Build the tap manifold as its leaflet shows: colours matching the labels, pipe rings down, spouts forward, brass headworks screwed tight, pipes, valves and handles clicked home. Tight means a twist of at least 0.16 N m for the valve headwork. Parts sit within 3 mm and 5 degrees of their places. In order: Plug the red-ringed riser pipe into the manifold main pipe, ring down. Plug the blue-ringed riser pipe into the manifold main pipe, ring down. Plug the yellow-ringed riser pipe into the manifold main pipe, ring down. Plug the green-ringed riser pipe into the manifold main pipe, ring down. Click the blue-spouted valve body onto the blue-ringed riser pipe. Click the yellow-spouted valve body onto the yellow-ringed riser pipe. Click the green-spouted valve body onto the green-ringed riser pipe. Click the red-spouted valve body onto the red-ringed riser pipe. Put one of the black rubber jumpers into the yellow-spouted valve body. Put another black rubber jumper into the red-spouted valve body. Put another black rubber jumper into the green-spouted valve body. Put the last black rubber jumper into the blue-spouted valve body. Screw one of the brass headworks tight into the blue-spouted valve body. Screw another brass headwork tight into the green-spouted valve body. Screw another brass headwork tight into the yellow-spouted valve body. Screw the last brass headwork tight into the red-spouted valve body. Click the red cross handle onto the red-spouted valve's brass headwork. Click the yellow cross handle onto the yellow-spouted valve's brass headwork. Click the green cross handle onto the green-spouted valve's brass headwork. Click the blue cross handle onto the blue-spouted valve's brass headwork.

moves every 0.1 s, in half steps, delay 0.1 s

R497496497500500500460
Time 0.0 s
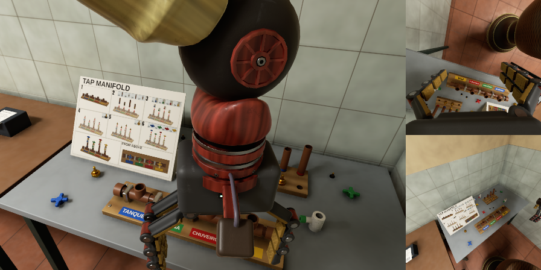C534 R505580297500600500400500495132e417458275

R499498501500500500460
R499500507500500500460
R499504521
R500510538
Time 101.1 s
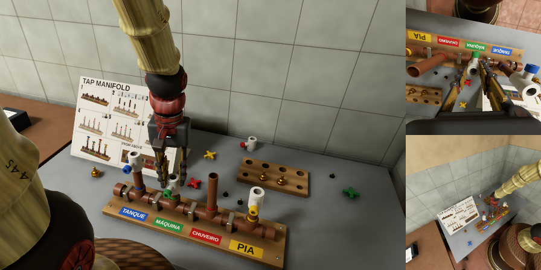C534 R480620377500600500401500511038e465465319

hold
hold
hold
R500492497
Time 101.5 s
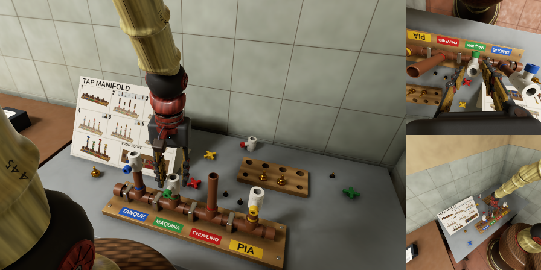C534 R480620376500600500401500511046e465465319

R500484497
R500470497
R504458501500500500506
R518452519500502500500
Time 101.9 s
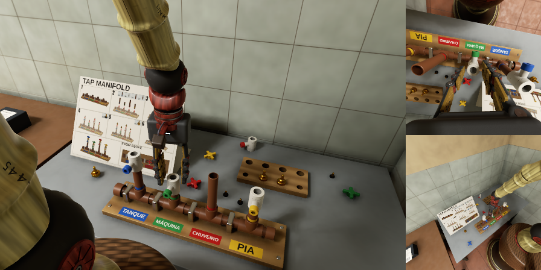C534 R480615376500600500401500511046e464462315

R534458540500508500500
R551482560499518501500
R563506574500526500500
R569520582499532499500
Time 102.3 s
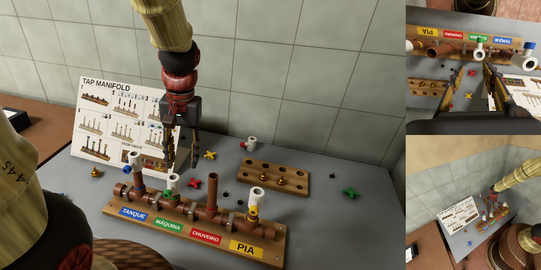C534 R489611388499600500402499522052e468464322

R572520585501534499500
R573520583501534499500
R573520580501534499500
R571520582501536499500
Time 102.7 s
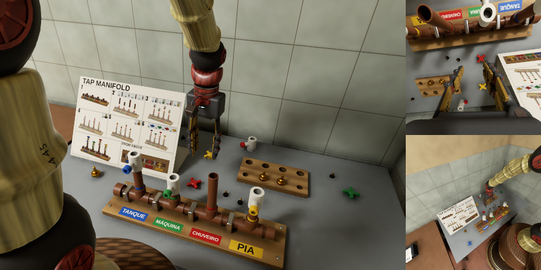C534 R504616405499600499411500545052e477472337

R571520585503536497500
R570522586503534497500
R570522586503534497500
R569520585501536499500
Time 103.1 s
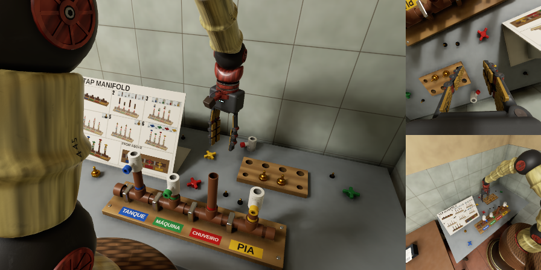C534 R519621424499600499425500566052e486484351

R570520583501536499500
R572520585503534497500
R570522583503534497500
R567522584503532497500
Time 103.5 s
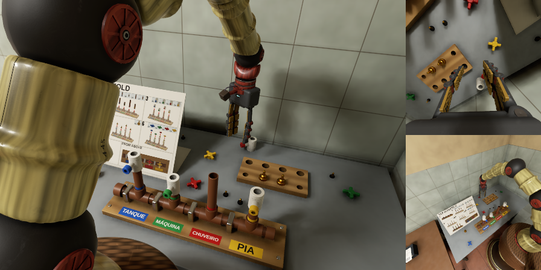C534 R534626441499600499443501582052e495498363

R563524579503528497500
R557522568504520498500
R546522556504512498500
R528522534
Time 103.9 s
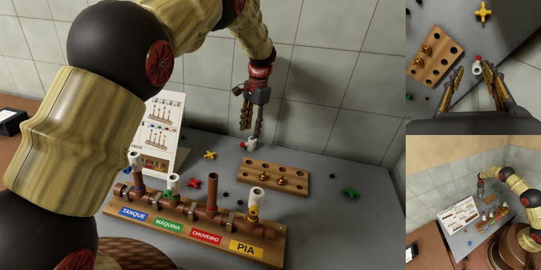C534 R547631456499600499457500590052e503515373

R511524515
R500516503
R499508499
hold
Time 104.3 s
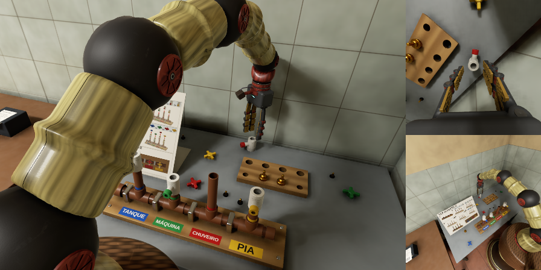C534 R548636459500600500457500590052e504520374

hold
R497496497500500500500
hold
R497498497
R499504499
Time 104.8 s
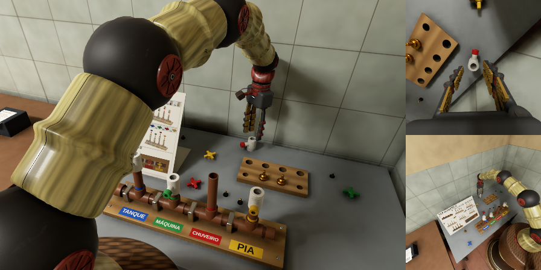C534 R548636458500600500457500590052e504520374

R499514499500500500493
R500530497
R498540496
R498536496
